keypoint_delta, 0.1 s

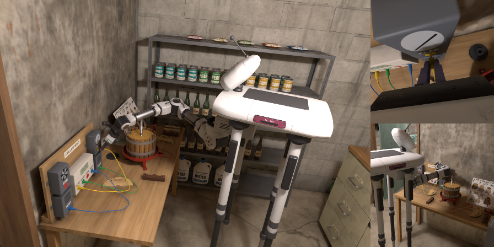R -428 790 1315, -56 83 7, 11 -1 99, 12. Base. Camera 993, 4 41 91, 100 -9 0

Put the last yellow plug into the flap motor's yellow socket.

R493500501501500511499500489 B500500500
